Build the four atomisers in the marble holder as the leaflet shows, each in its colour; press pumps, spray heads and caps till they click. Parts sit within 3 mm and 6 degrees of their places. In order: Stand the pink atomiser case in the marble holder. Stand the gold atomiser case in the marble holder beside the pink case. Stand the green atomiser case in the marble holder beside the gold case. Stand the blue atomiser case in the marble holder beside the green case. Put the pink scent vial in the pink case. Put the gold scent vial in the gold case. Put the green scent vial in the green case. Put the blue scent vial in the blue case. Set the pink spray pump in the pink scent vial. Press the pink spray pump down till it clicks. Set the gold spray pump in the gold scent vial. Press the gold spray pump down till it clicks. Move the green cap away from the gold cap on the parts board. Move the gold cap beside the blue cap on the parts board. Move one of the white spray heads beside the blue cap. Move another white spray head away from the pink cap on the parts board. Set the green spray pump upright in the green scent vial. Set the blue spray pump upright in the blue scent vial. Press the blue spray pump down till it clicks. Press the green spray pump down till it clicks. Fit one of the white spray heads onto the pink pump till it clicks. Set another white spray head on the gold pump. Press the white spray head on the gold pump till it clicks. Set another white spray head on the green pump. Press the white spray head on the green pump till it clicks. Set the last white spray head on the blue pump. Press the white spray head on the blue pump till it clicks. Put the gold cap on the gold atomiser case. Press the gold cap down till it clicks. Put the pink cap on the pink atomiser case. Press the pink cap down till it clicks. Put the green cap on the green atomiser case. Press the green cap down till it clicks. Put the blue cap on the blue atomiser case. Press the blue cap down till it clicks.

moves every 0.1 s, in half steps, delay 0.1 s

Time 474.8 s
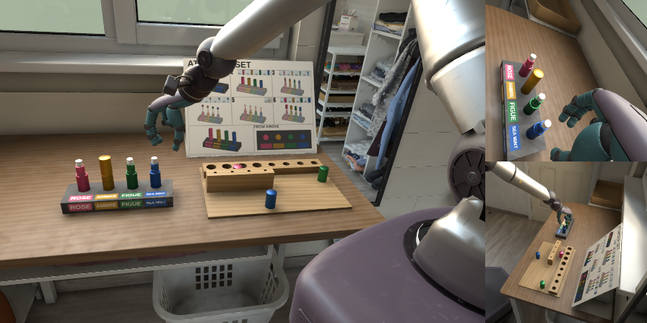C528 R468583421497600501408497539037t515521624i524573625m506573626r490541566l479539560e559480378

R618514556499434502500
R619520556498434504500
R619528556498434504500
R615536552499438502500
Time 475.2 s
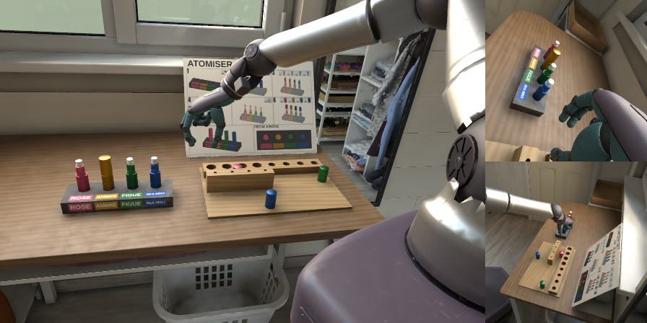C528 R489586432496600500400496499037t515521624i524573625m506573626r490541566l479539560e585504388

R607544549500444500500
R584548537500456500500
R554550521500472500500
R525538509500484500500
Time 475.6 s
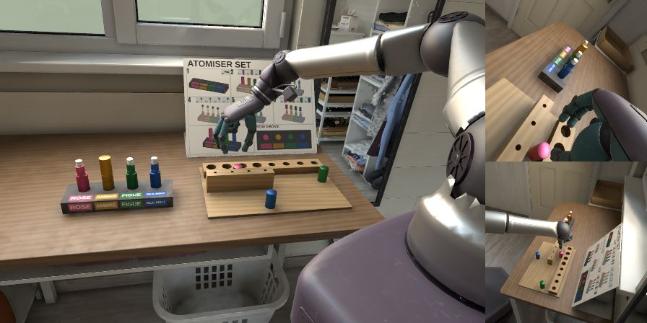C528 R505594439495600498404495471037t515521624i524573625m506573626r490541566l479539560e590518390

R508522501
hold
hold
hold
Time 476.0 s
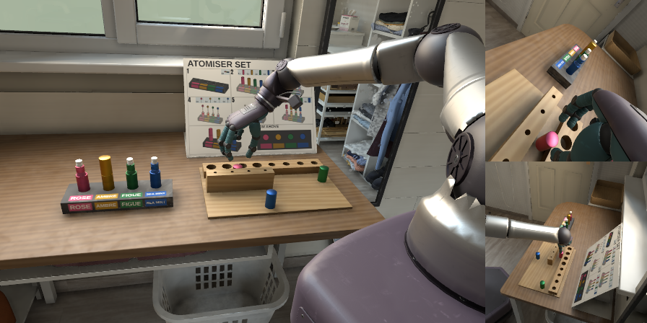C528 R506597439496600498405495468037t515521624i524573625m506573626r490541566l479539560e589521390

hold
hold
R499498497
R497498497
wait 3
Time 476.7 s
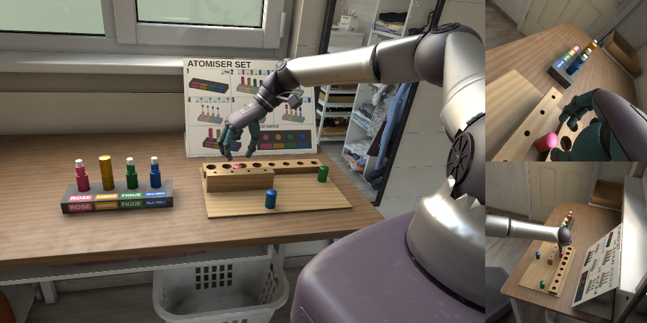C528 R505597439496600498405495468037t515521624i524573625m506573626r490541566l479539560e589520390

R501514498
R503528499
R503542497
R503546499
R501540498
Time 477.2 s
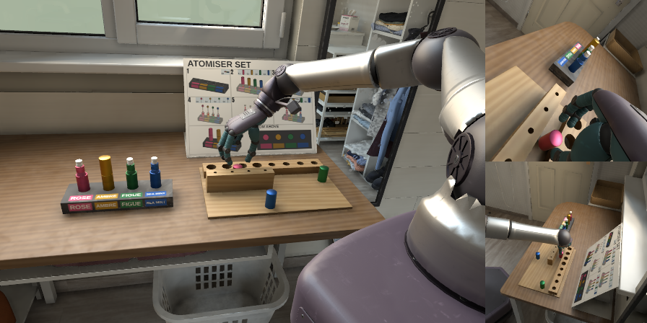C528 R506603439496600498405495468037t515521624i524573625m506573626r490541566l479539560e589524391

R499530497
R501514498
R501506498
hold
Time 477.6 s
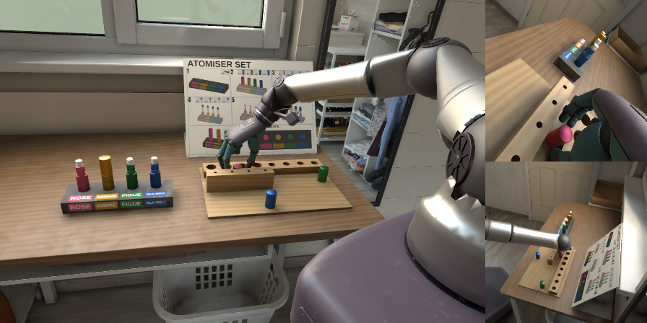C528 R506608439496600498405495468037t515521624i524573625m506573626r490541566l479539560e588526391

hold
hold
Rt500505500i500494500m500493499
Rt500512500i500488500m500487499
hold
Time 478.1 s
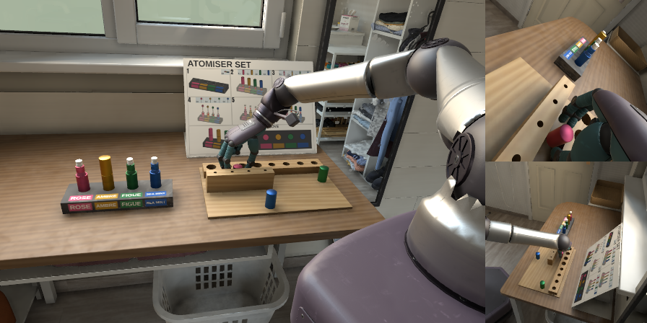C528 R506608439496600498405495468027t515525624i524568626m506567625r490541566l479539560e588527391

Rt500503499i499498499m500499499
Rt501506498i499497499m500498499r500500498l500501498
Rt501512496i499495498m500495498r500500497l501500497
R501494498t501513496i499493498m500493498l501501497
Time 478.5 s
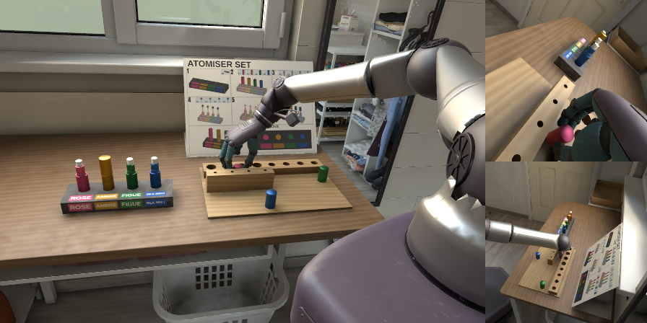C528 R506608439496600498405495468018t515530624i524563625m506564625r490541564l478539558e588527391

R501474498t500510497i499494498r500500497l501501497e505494498
R497450497500502500500t500509498r500500497
R480422491500510500500i499495499l500500498
R455406483500522500500r500500497l500500498
